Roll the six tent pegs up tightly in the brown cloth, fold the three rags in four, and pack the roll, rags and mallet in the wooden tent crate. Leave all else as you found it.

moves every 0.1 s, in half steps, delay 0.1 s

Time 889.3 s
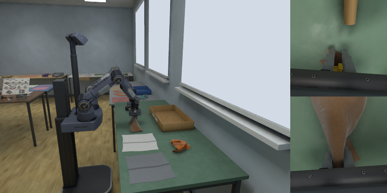C514 R476663641498599514402500482016e446547590 L469657679502599484598501519016e419551729

L498498500
hold
hold
hold
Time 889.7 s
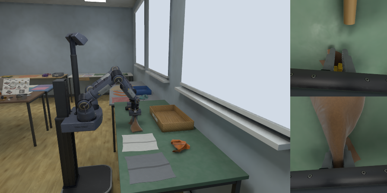C514 R477663641498599514402500482016e446547590 L469657679502599484598501519013e420551728

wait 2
R498500500500500500507
hold
R500502500
R500502500502500500500
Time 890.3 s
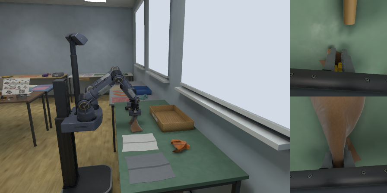C514 R477663641498599514402500482016e446547591 L469657679502599484598501519013e420551728

R498502500
R498502500
hold
hold
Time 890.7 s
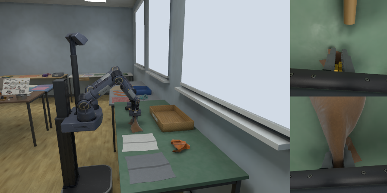C514 R477664642497599515402500482016e447548590 L469657679502599484598501519013e420551728

hold
L498500498500500498497
L499500494504500499500
L500502490506500501500
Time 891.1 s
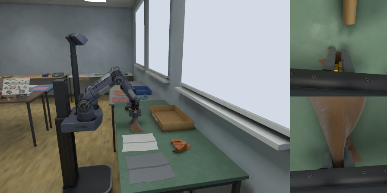C514 R477664642497599515402500482016e447548590 L469657679503599484598500519013e420551728

L500502488508500501500
L500504488508500501500
L500502488508500501500
L500502488508500499491
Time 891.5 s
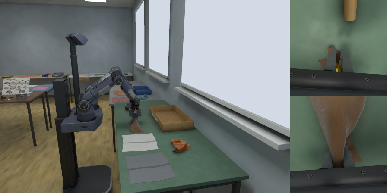C514 R477664641497599515402500482016e447548590 L469658677502599489598500519009e422550724

L502502488508500499500e513506482
L500502488508500501500
hold
L498500498
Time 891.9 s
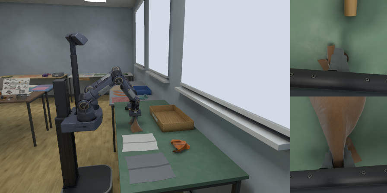C514 R477664641497599515402500482016e447548590 L470659674501600495598500519000e424551720

hold
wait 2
L499498496
L499498492
L500498490
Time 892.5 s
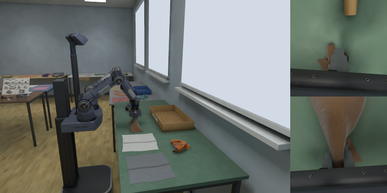C514 R477664641497599515402500482016e447548590 L470659674501600495598500519000e425551719

L499498492
L499498492
L499498492
L500498490
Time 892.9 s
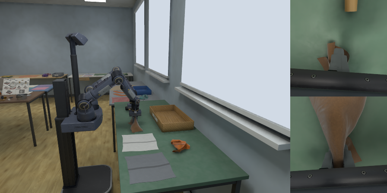C514 R477664641497599515402500482016e447548590 L470659672501600495598500519000e425551718

L500498490
L500498490
L500498490
L500498488
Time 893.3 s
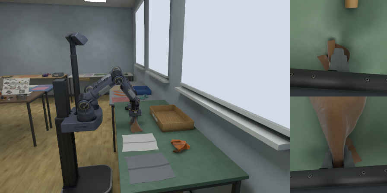C514 R477664641497599515402500482016e447548590 L471659671501600495598500519000e426551717

L500498488
L500498488
L500498490
L500498490
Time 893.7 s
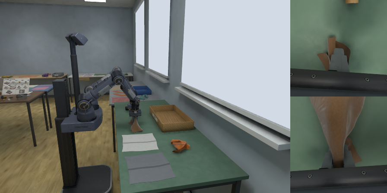C514 R477664641497599515402500482016e447548590 L471659669501600495598500519000e427552715

L500498490
L500498490
L500498490
L499498492
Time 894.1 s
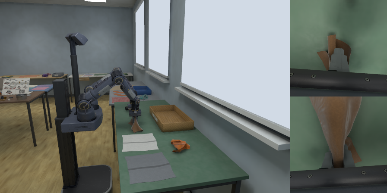C514 R477664641497599515402500482016e447548590 L471659667501600495598500519000e427552714

hold
hold
hold
hold
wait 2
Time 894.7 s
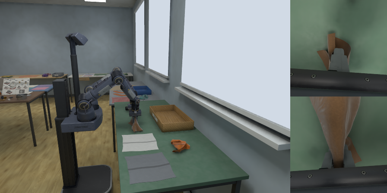C514 R477664641497599515402500482016e447548590 L472659666501600495598500519000e428552714

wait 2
L498498502498502500500
L492498513492502499500
L484498521487500496500
L475500516483500495500
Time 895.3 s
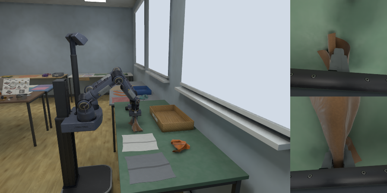C514 R477664641497599515402500482016e447548590 L471659667501600493598500518000e427552716

L467500500480500496500
L465500490480500496500
L464502483480500496500
L470506476480500496500
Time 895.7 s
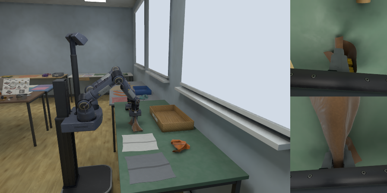C514 R477664642497599515402500482016e447548590 L465659668504598480598499518000e422551724

L481510470482500497500
L488514463482500497500
L491514462482500497500
L493516460486500497500
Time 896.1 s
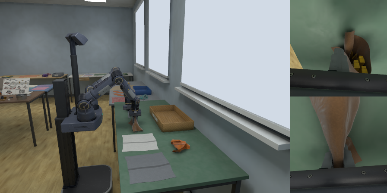C514 R477664641497599515402500482016e447548590 L461661662507594467598499518000e421554728

L499516463488500498500
L502520466492500499500
L505520472494500499500
L501512482
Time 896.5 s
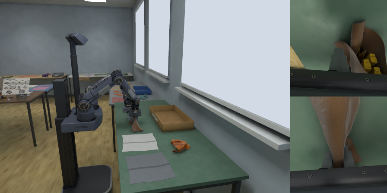C514 R477664641497599515402500482016e447548590 L461665654508590458598500518000e425559727

L499504494
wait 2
L498498500
hold
L498500500
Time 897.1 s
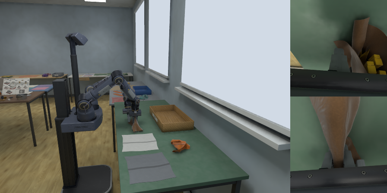C514 R477664641497599515402500482016e447548590 L461667652508590457598500518000e427560726

L498504500
L498506500
L498504500
L500504500
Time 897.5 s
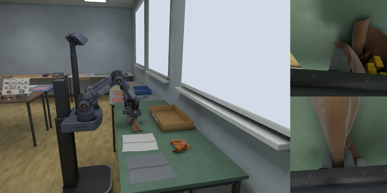C514 R477664641497599515402500482016e447548590 L461668652508590457598500518000e427561726

L500504500
L498506500
L498506500500498500500
L498504498
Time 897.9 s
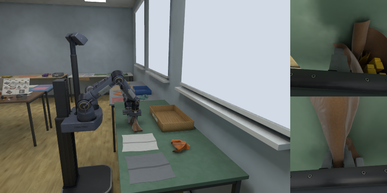C514 R477664641497599515402500482016e447548590 L462669652508590457598500518000e428561726

L498504498
hold
L498498500
hold
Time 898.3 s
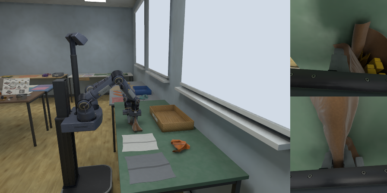C514 R477664641497599515402500482016e447548590 L462669652509590457598500519000e428561725

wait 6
L498500500
L498502500
L498504500
hold
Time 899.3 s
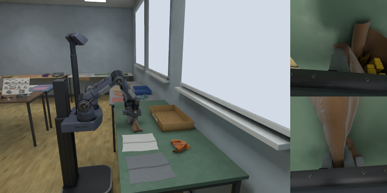C514 R477664641497599515402500482016e447548590 L462669652509590457598500519000e428562725

L498504500
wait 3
R498498500500500500510
R498498500500500500504
R498498500500500500508
L498502500
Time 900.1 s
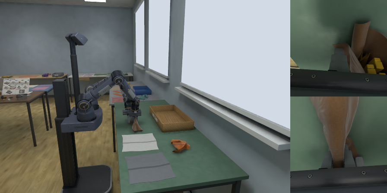C514 R477664641497599515402500482024e447548591 L462669652509590457598499519000e428562725

hold
R498500500500500500508
hold
hold
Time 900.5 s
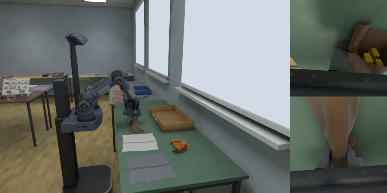C514 R477664642497599515402500482028e447548590 L462669652509590457598500519000e428562725

R498498498500500500505
hold
R498498500500500500505
hold
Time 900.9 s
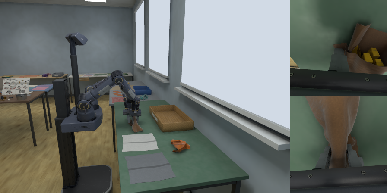C514 R477664641497599515402500482038e447548590 L462669652509590457598500519000e428562725

R500498500500500500506
hold
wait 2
L496502499
L490502498
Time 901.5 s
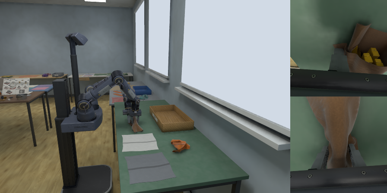C514 R477664641497599515402500482044e447548590 L462669652509590457598500519000e428562725

L484502499
L482502499
L482502499
L482502501
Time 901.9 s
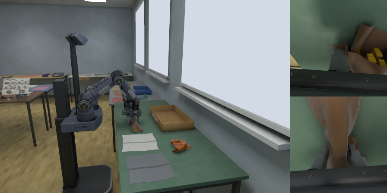C514 R477664641497599515402500482044e447548590 L460669652509590457598499519000e428560725

L482502501
L482502501
L482504499
L482502499
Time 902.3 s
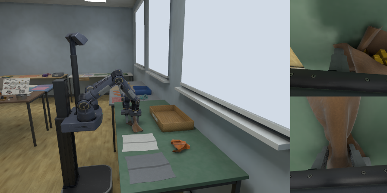C514 R477664641497599515402500482044e447548590 L457669652509590457598499519000e427559724

L480502500
L482504501
L482504501
L482502501
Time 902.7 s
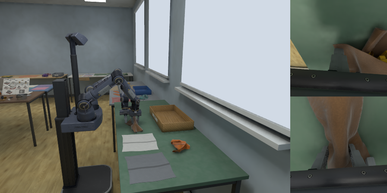C514 R477664641497599515402500482044e447548590 L454669652509590457598499519000e427557723

L482502499
L482502499
L484502499
hold
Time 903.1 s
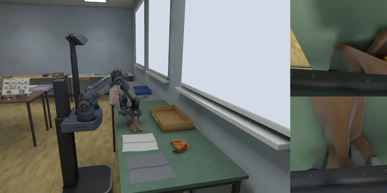C514 R477664641497599515402500482044e447548590 L451669651509590457598499519000e426555721

L494504501
hold
hold
hold
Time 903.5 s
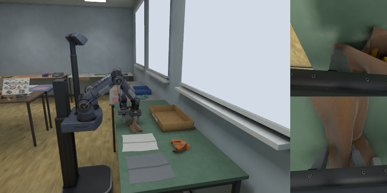C514 R477664641497599515402500482044e447548590 L450669651509590457598499519000e426554720

L496502501
hold
R496492499500500498528
R494478501
R492466501500500500531
R494462499500500500500
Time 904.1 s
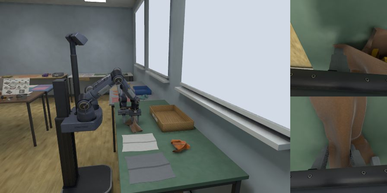C514 R476662641498599515402501482046e446547590 L450669651509590457598499519000e426554721

R495460495500500500518
R495462495 L496504501
R496464491
R496466487
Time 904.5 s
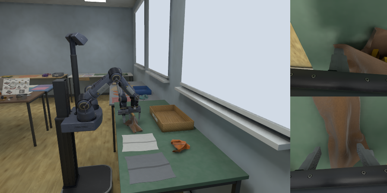C514 R476654641498599515402500482079e442542587 L450669651509590457598499519000e426554721

R495468483 L496502499
R494470479
R493472474
R493474474
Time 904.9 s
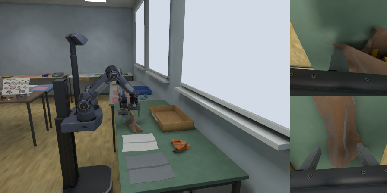C514 R475647637498599515402501482079e438538583 L450669651509590457598499519000e426554720

R494472475
R493472474
R491478472
R490486468 L496504501
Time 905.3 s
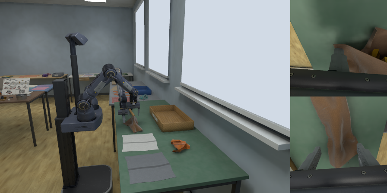C514 R474642632498599515402500482079e433534578 L450669651509590457598499519000e426554720

R490492464
R488496463 L496502501
R491496472
R495496485
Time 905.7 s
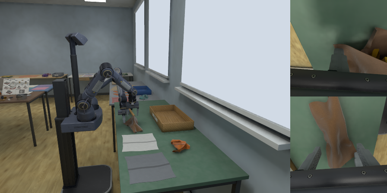C514 R472640624498599515402500482079e429532574 L450669651509590457598499519000e426554721

hold
hold
hold
hold
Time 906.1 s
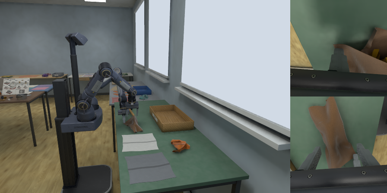C514 R472639623498599515402500482079e428532572 L450669651509590457598499519000e426554721

hold
L494504501
L490504500
L486502499
L484502499
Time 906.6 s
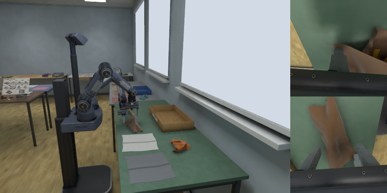C514 R472640623498599515402500482079e429532572 L449669651509590457598499519000e426554720

L484502501
L484502501
L486504501
L486502499
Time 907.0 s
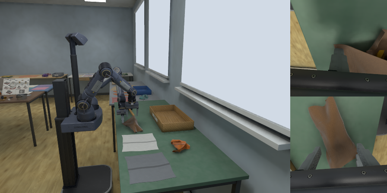C514 R472640623498599515402500482079e429532572 L446669651509590457598499519000e426552718

L484502501
L484504499
L484502501
L484502501
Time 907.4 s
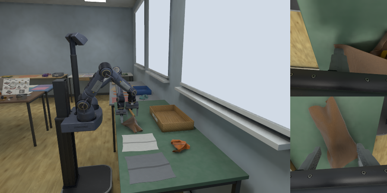C514 R472640623498599515402500482079e429532572 L444669651509590457598499519000e426551716

L484502499
L484502499
L486502501
hold
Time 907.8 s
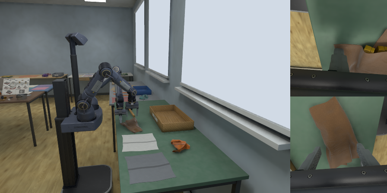C514 R472640623498599515402500482079e429532572 L441669651509590457598500519000e425549714

hold
hold
hold
hold
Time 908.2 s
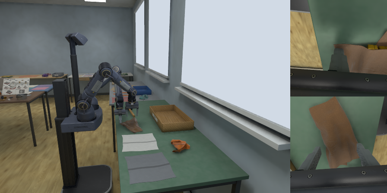C514 R472640623498599515402500482079e429532572 L441669651509590457598499519000e425549714

R499494494 L496488501506498503500
R500490488500502500496 L498476500511494508510
R501488484500504500500 L498476498512484512508
R501490484500506500493 L500486498512476514510
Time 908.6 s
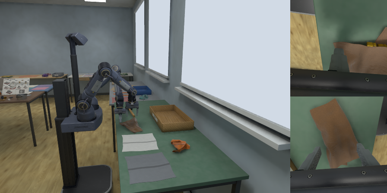C514 R472638621498599515402500483079e428531572 L441666651507592462597502522000e424546713

R501490484 L500492498513472517500
R501490484500504500500 L500494498513470519513
R501490486500504500500 L500494498513470519500
R501490484498504500497 L500494498513470519513
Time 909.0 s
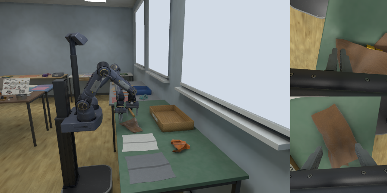C514 R472636617498599515401500486072e426530570 L441665651502596471590511543008e423543707

R501490484498504500500 L500492498513470519500
R499490484498504500500 L498492498513470519504
R499490484 L498494498513470519500
R499490484498502500497 L500494498513470519503
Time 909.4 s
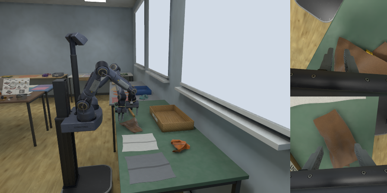C514 R473635614498599514401500489069e424529569 L441663650493598480576518563023e423542702

R499490484498504500500 L500494498510468514500
R499492484498504500500 L500494498508466510500
R497492483 L500496498508466503500
R497490483498502500500 L502498500506464501504
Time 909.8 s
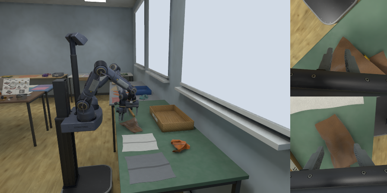C514 R473633610499599513400500491066e421528567 L442662650488598485556519580026e424541697

R499490486498504500500 L502498500506464499500
R499490486498504500497 L500498500506464499500
R499490484 L500498498506464499500
R499490484498502500496 L502498500506464499503
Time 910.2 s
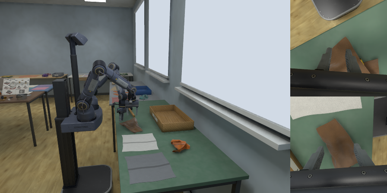C514 R473631607499599512400500493066e419527566 L443662649492599487533515593030e421539692

R499490484498504500500 L502498500506464499500
R499490484498504500500 L500498500506462499500
R497492483498504500500 L500498500506462499500
R497492483498504500494 L500498500506462499504
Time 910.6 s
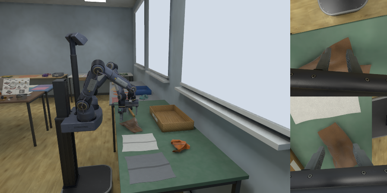C514 R473629603500599511400500495062e417526565 L443662649496599490506510599033e419536685

R497490485498504500500 L500498500506464499500
R496486487500506500496 L500498500506464499500
R496486487500506500500 L502498500506464499500
R494486487500506500495 L502496500506464499503
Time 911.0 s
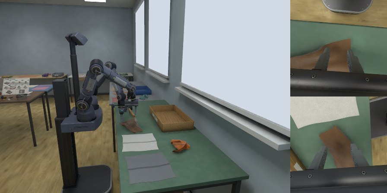C514 R473627600500599510400500499052e415525564 L444662649498600494479506598037e416535678

R494486489500508500500 L500498500506464499500
R494486489500508500495 L500498500504462499500
R494486489500506500500 L500498500504462499500
R494488489500506500500 L500498500506466501500
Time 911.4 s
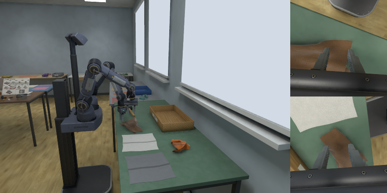C514 R472625597500599510400500505042e412524564 L444662649500600497453502588040e414534672

R495492493 L498498502504480501500
L498498502502492498503
hold
hold
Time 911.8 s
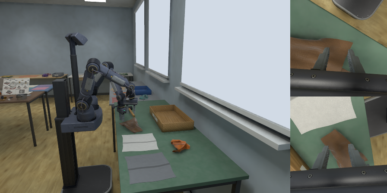C514 R472623595501599510400500507042e410524563 L444661649500600500442500581040e412534667

hold
L498500502498500500503
hold
hold
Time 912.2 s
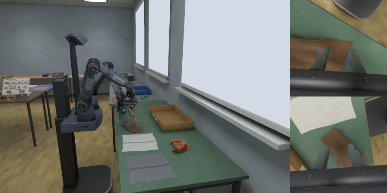C514 R472623595500599510400500507042e410524563 L444662649500600500442500581043e412534667

hold
hold
hold
L500498502
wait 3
L496508499500504500500
